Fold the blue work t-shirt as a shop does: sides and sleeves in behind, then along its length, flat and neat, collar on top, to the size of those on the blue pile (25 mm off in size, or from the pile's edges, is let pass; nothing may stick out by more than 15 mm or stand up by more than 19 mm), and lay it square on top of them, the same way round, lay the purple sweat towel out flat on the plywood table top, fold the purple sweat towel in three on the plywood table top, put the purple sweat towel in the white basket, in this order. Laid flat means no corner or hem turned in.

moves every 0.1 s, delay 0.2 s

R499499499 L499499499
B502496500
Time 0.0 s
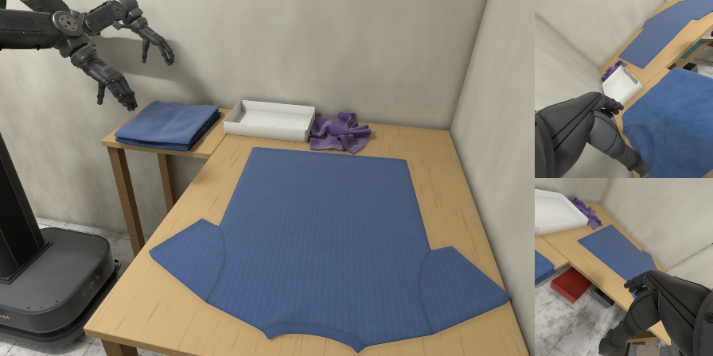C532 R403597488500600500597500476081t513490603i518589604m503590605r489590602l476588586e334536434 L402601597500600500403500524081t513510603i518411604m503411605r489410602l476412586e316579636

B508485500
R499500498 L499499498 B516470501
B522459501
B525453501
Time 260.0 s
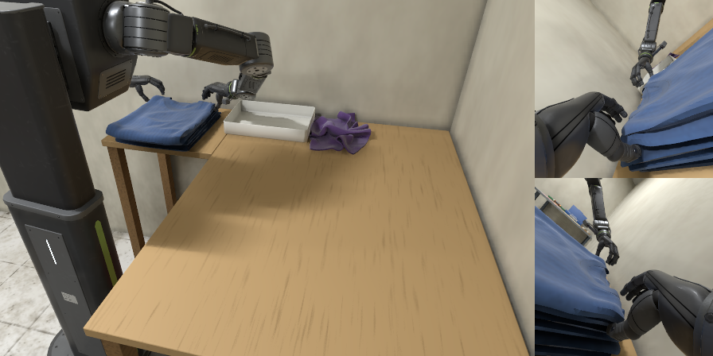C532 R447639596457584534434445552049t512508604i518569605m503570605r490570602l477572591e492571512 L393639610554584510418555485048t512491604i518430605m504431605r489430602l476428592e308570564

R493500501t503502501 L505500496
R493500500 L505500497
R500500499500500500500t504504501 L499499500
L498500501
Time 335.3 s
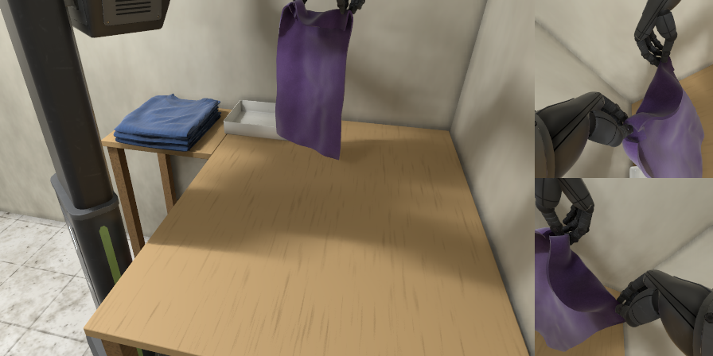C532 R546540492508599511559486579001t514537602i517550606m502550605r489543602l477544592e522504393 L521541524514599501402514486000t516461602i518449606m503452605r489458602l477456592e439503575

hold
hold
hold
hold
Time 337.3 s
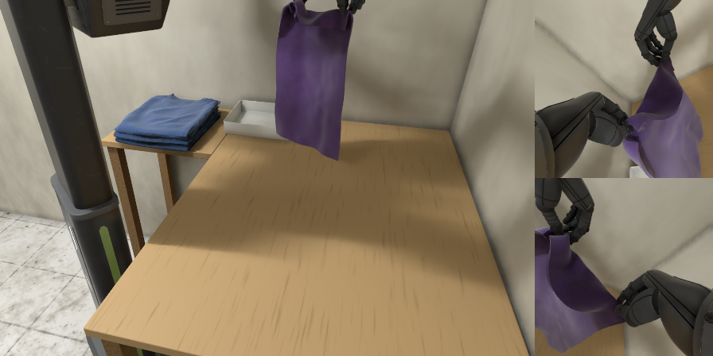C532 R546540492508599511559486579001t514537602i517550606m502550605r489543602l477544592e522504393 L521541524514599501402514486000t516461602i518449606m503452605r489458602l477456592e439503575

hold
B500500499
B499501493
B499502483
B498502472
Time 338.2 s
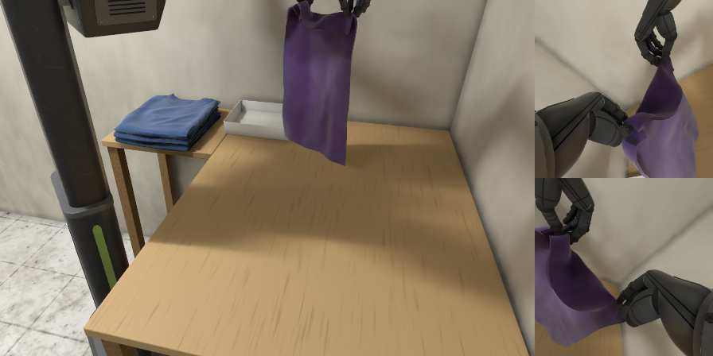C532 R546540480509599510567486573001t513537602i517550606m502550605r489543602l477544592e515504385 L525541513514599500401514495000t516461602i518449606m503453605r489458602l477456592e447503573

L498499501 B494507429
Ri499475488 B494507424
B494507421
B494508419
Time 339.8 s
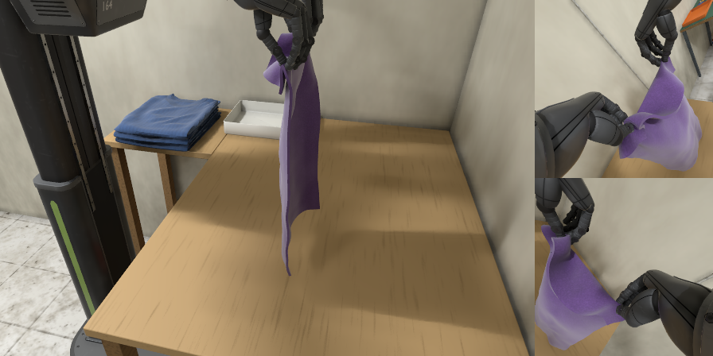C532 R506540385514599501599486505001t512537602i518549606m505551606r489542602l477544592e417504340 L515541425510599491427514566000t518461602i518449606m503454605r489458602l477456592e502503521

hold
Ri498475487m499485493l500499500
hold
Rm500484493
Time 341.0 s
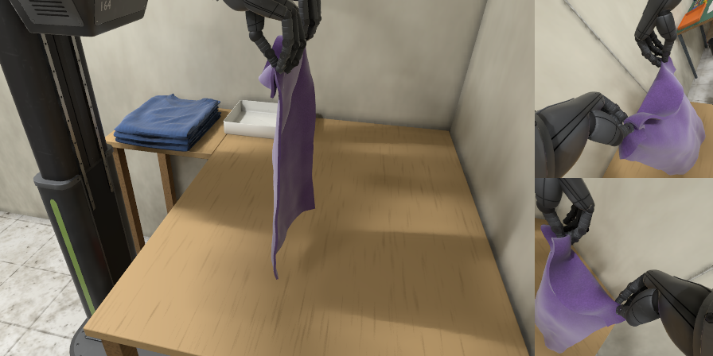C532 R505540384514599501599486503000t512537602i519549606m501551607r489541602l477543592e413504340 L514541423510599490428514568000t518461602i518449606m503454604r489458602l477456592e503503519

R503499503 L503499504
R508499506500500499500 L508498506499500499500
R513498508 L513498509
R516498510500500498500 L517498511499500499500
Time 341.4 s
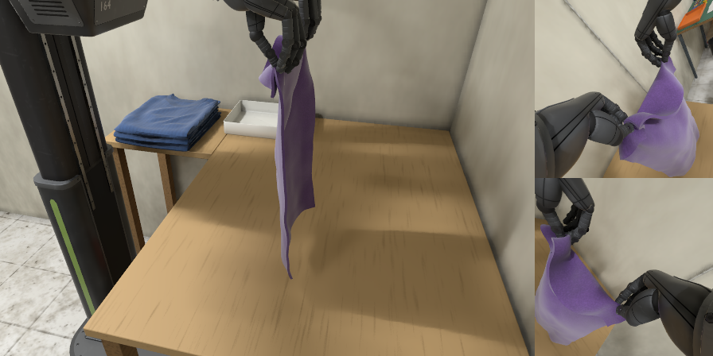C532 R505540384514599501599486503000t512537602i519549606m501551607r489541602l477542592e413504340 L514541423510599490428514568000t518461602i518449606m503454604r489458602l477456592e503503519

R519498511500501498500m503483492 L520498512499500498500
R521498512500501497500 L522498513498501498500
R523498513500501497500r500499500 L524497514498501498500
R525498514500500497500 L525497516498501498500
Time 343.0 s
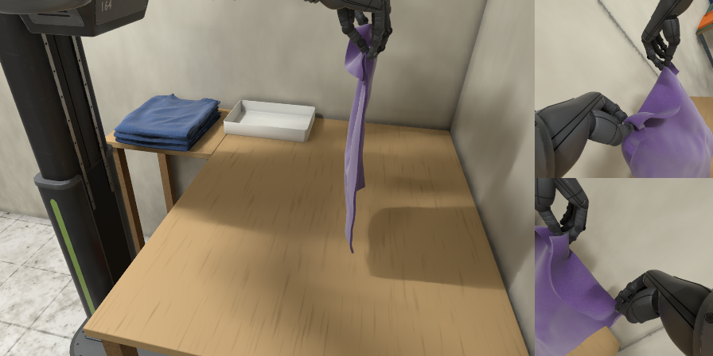C532 R540541401528596501596472502000t515539603i520550607m506547606r489539602l477540592e445507353 L550541441520596481431528567000t518460602i517449606m503454605r489458602l477456592e501506537

R518502512500500496500 L519502513498500497500
R516502511m498486492 L516502512498500497500
R513502510500500497500 L514502510
R511501508500500497500 L511502508498499498500t501469478
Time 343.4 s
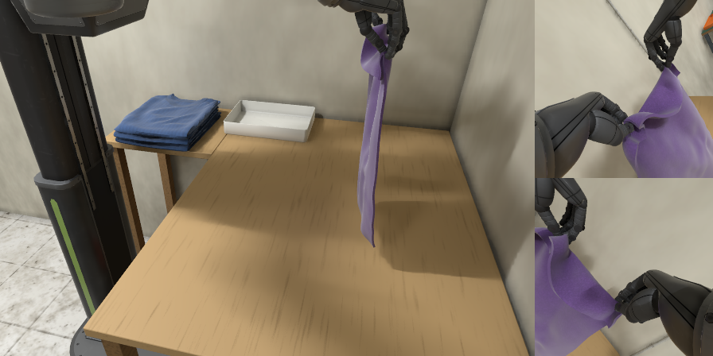C532 R548542405531595501595469502000t516540603i520550607m506547606r489539602l477540592e451508357 L558542446523595478432532566000t518460602i517449606m503454605r489458602l477456592e500508540

R507500505i496470485m501487493r500499500 L507501506
hold
hold
Li499527487
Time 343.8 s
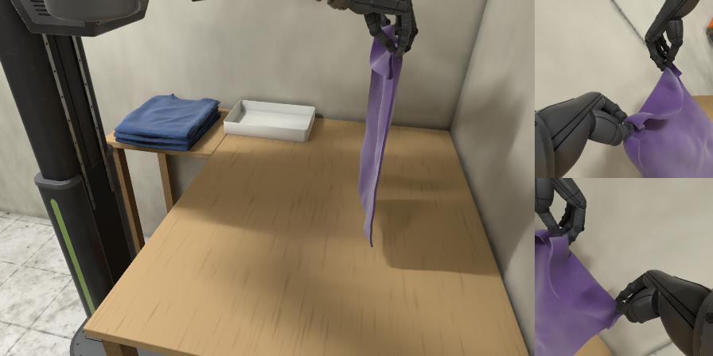C532 R552542408534594501594466502000t515540602i519550607m504544605r489539602l477540592e454509360 L562543448525594476432534565000t518460602i517448606m503454605r489458602l477456592e500509541

hold
hold
hold
hold
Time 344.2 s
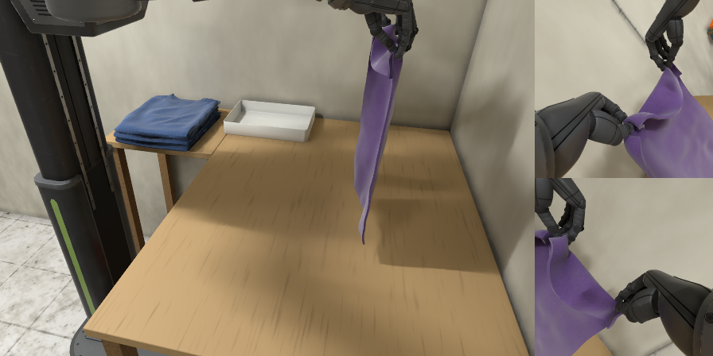C532 R552542408534594501594466502000t515540602i520550607m505545605r489538602l477540592e455510360 L562542448525594476432534565000t518460602i517448606m503454605r489458602l477456592e500510541

R498500499 L498499499
hold
hold
hold
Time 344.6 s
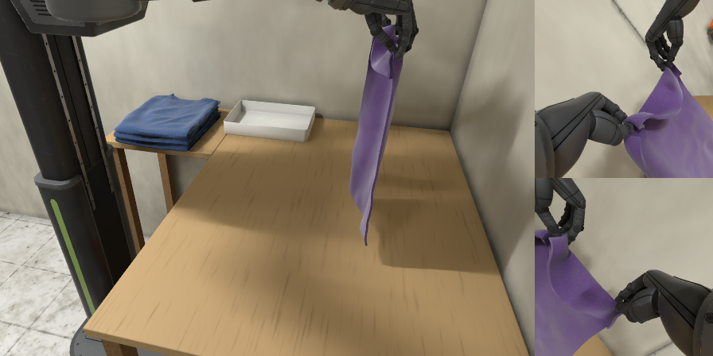C532 R552542408534594501594466502000t515540602i520550607m505545605r489538602l477540592e455510360 L562542448525594476432534565000t518460602i517448606m503454605r489458602l477456592e500510541

hold
R497505501 L497505502
R496511502500500501500 L496511503501501501500
R495517503 L494517504
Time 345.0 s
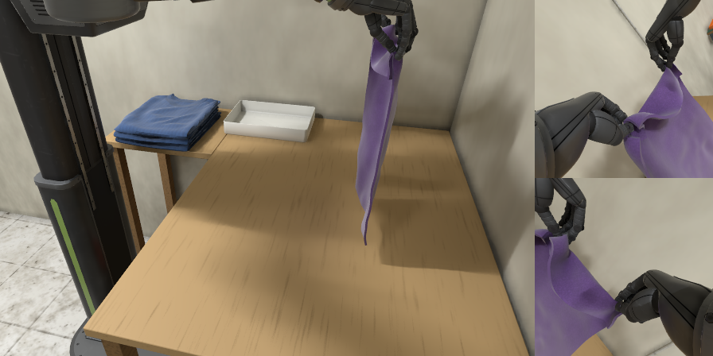C532 R552542408534594501594466502000t515540602i520550607m505545605r489538602l477540592e454510360 L562542448525594476432534565000t518460602i517448606m503454605r489458602l477456592e500510541

R494520504 L493520504
R492523504499500501500e501508502 L492523505501500501500e499508502
R491524504499500502500 L491524505501500501500
R489525504 L490525505502500502500
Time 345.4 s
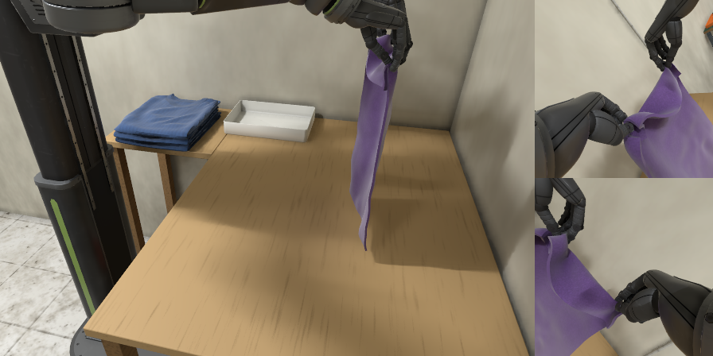C532 R551548408533594501594467502000t515540602i520550607m505545605r489538602l477540592e454512360 L561548449524594477432533566000t518460602i517448606m503454605r489458602l477456592e500512542

R488527504500500503500 L488527504
R486527504500500503500 L486528504502500502500
R484528504500500503500 L484528504502500502500
R481529505500500503500 L481529505503500503500
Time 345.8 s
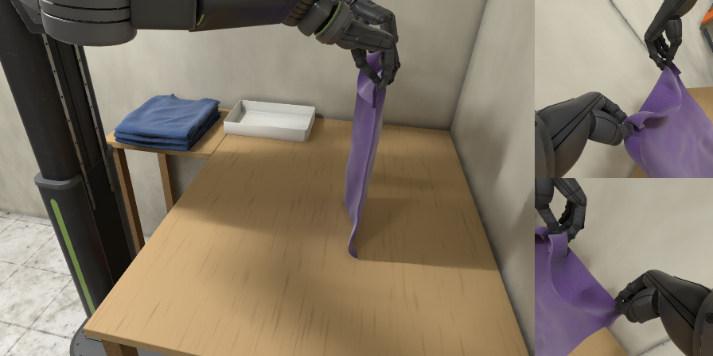C532 R548557410531595500595469502000t515540603i520550607m505545605r489538602l477540592e454515360 L558557450522595478432531566000t518460602i517448606m503454605r489458602l477456592e499515543

R478530505500500504500 L478529505503500503500
R476530506500500504500 L475530506503500503500
R474531506500500505500e494511498 L473531506503500503500
R471531507500500505500e494510498 L471531507503500503500
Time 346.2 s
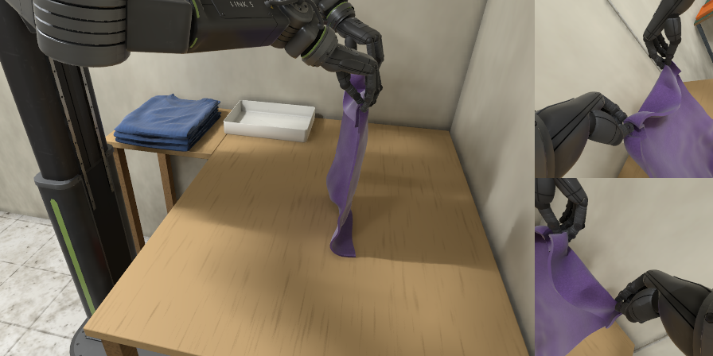C532 R542567411527596500596473502000t515540603i520550607m505545605r489538602l477540592e452520359 L552567452519596481431527567000t518460602i517448606m503454605r489458602l477456592e498520545

R469531507500500505500 L469531507503500504500
R466532508500500505500 L466532508503500504500
R464532509500500505500 L464532508504500504500e492514508
R463532509500500505500 L463532508504500504500e492514507
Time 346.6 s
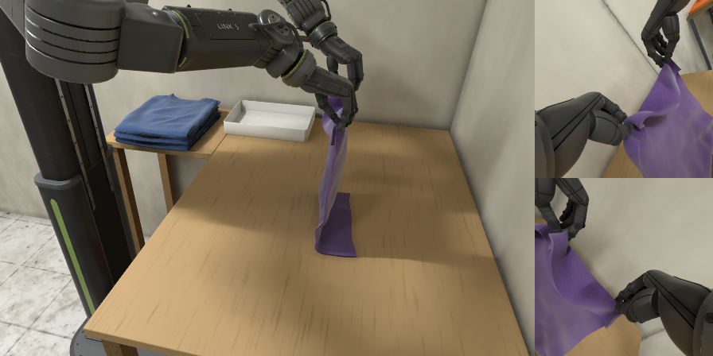C532 R532577413522598500598478502000t515540603i520550607m505545605r489538602l477540592e449524358 L542577455516598485430522568000t518460602i517448606m503454605r489458602l477456592e495525547

R462531509499500505500 L462531508504500504500e492514506
R462532509500500505500 L461531508503501504500e491515506
R462531509500500505500 L461532509504501504500
R462531509500500505500 L461532510504500504500
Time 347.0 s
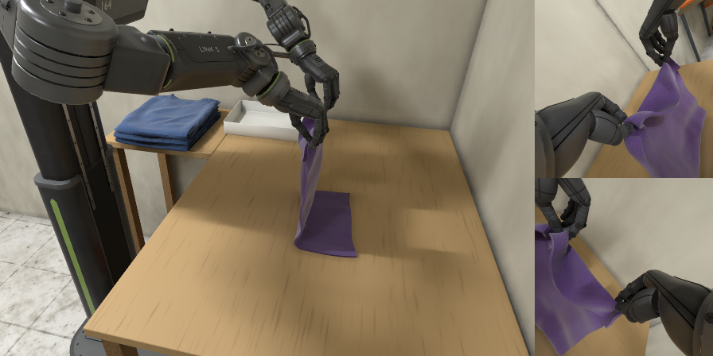C532 R520588416517599500599483502000t515540603i520550607m505545605r489538602l477540592e445529357 L531588457512599489429516568000t518460602i517448606m503454605r489458602l477456592e492530550

R462531509500500506500 L462531509504500504500
R463531509499500506500 L463530508504500504500
R464531508500500507500e493514503 L464530508504500504500
R465530508500500507500e494512503 L465530508504500505500
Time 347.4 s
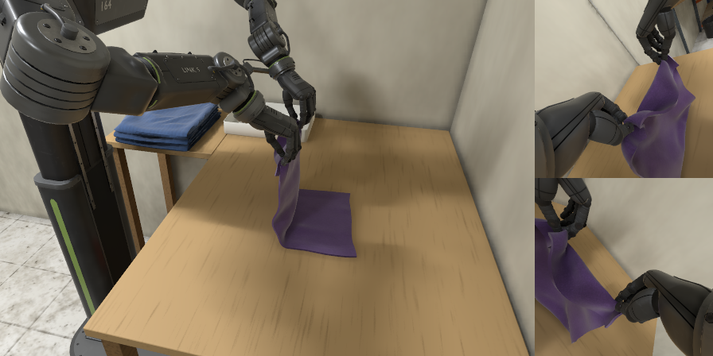C532 R508599419511599500599489502000t515540603i520550607m505545605r489538602l477540592e441535357 L518599461507599493429510569000t518460602i517448606m503454605r489458602l477456592e489536552

R466529508500500507500 L466529508505500505500
R467528508500500507500 L467528508505500506500
R468527508499500507500 L467527507505500505500e494512497
R468526508499500507500 L468526507505500505500
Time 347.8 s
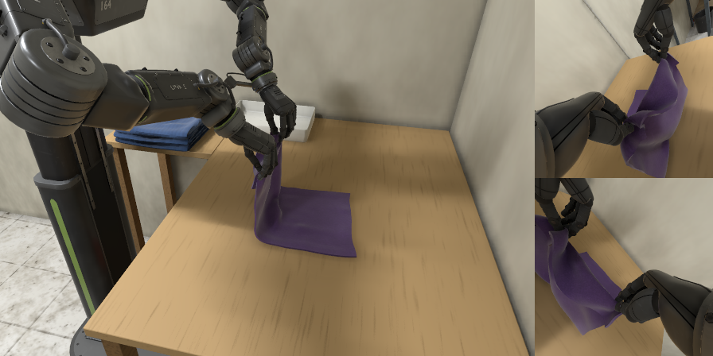C532 R497609422503600500600497502000t515540603i520550607m505545605r489538602l477540592e439540358 L507609463502600498428503570000t518460602i517449606m503454604r489458602l477456592e485542553

R469525508500500507500 L468525507505500505500
R470524507500500507500 L469524507505500505500
R471523507500500506500 L470523507504500505500
R472522506500500506500e497510505 L472521506504500504500
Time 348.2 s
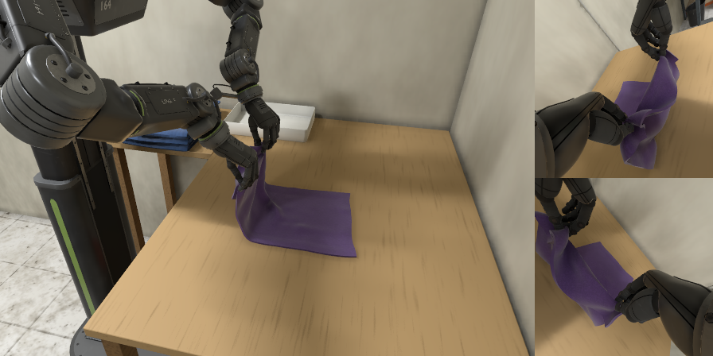C532 R486618425495600500600505501000t515540603i520550607m505545605r489538602l477540592e436544360 L496618466496600504428495569000t518460602i517449606m504454604r489458602l477456592e483546552

R473520506500500506500 L474520506504500504500
R475519506500500505500 L475519506504500504500
R476517506500500505500 L476518506504500504500
R478516505500500505500 L477516505503500504500e495507496
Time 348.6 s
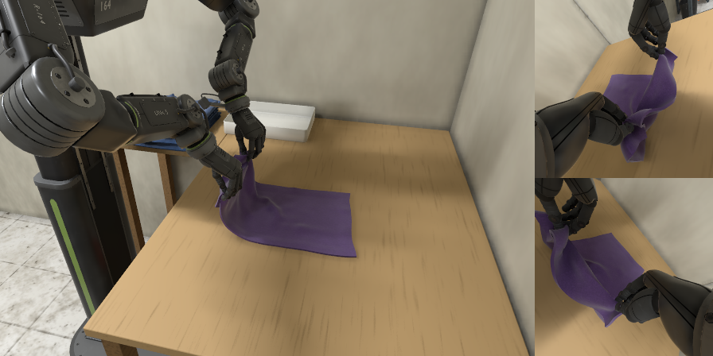C532 R477625427488599500599512501000t515540603i520550607m505545605r489538602l477540592e435548361 L487625468492599508429488569000t518460602i517449606m504454604r489458602l477456592e480550552

R479515505499500505500 L479515505503500503500e496506496
R481514505499499504500 L481514504503500503500
R482513504500500503500 L482512504
R484511504500500503500 L484510504502500502500
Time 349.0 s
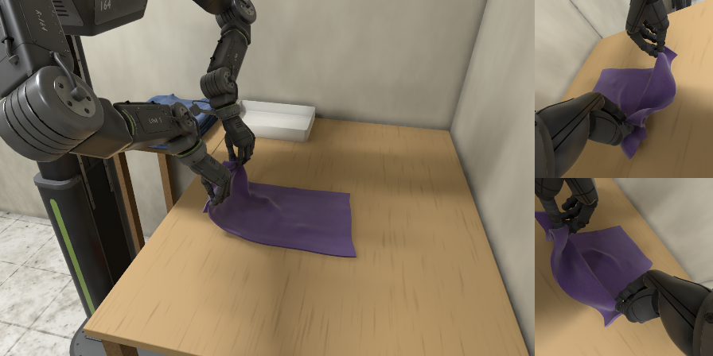C532 R470631429483599499599517501000t515540603i520550607m505545605r489538602l477540592e433551363 L480631470488599512429483569000t518460602i517449606m504454604r489458602l477456592e478553551

R486509503500500503500 L486509504502500502500
R490505502 L490506503
hold
hold
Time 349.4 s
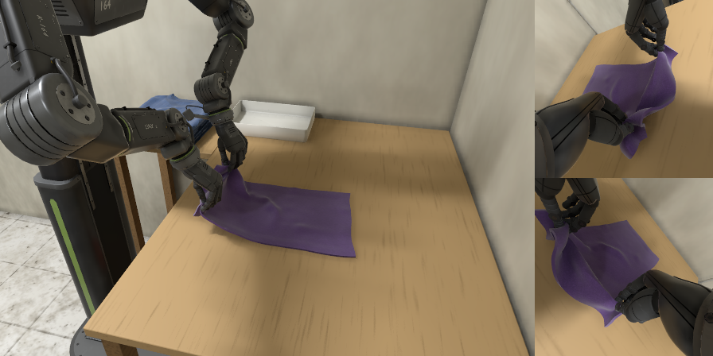C532 R465634430480598499598520502000t515540603i520550607m505545605r489538602l477540592e431554364 L475634472485598514430480568000t518460602i517449606m504454604r489458602l477456592e476555550

R499500500 L499500500
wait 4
L500500501
hold
hold
hold
R497500501 L497500501
R494501501500500501500 L495501501501500501500
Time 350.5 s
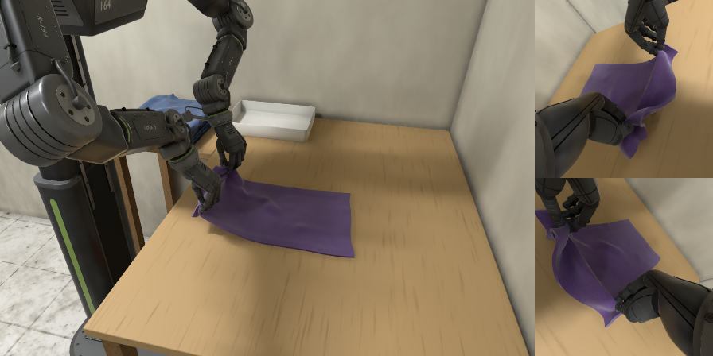C532 R464635430479598499598521502000t515540603i520550607m505545605r489538602l477540592e431554364 L474635472485598515430479568000t518460602i517449606m504454604r489458602l477456592e476556550

R492502502 L492502501
R491503502500500502500 L491503501502500502500
R490504502500500503500 L490504502502500502500
R490505502500500503500 L490505502502500502500t501468477
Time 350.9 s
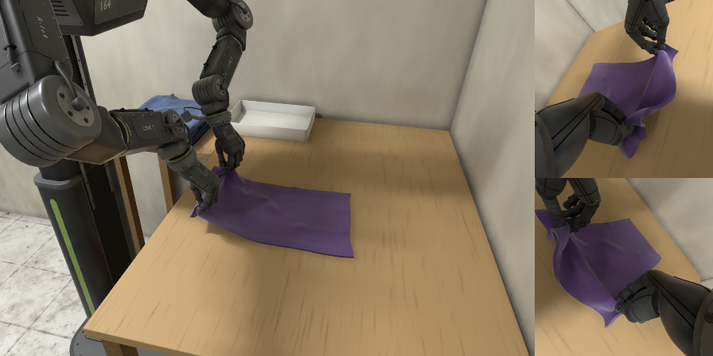C532 R463635431478598499598522502000t515540603i520550607m505545605r489538602l477540592e431554364 L473635472484598515430478568000t518460602i517449606m504454604r489458602l477456592e475556550

R490506502500500503500e502501502 L490506502502500502500
R490507503500500503500 L490506502502500502500
R491507502500500504500 L491507502503500503500
R493508502500500504500 L493508502503500503500
